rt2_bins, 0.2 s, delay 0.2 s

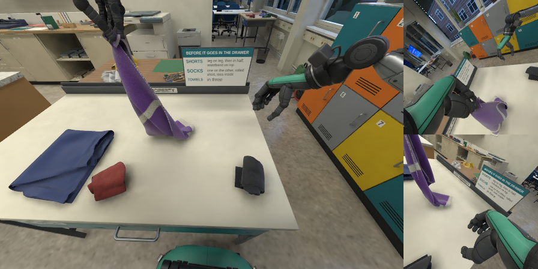R 533 -148 969, -14 25 -96, 85 52 1, 44, tips 15 17 124, 21 76 126, 4 76 126, -13 77 122, -27 79 109. L 497 224 1180, 9 -8 -99, -73 67 -12, 0, tips 20 -38 125, 22 -56 127, 5 -51 125, -12 -47 122, -28 -49 109. Base. Head 6 36. Camera 172 9 1233, 68 8 -73, 10 -100 -2

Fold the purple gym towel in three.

0 128 132 134 137 134 122 139 128 128 128 128 128 128 128 128 128 128 128 128 128 128 128 129 127 140 126 127 120 255 128 128 128 128 128 128 128 128 128 128 128 128 128 128 128 128 128 128 128 128
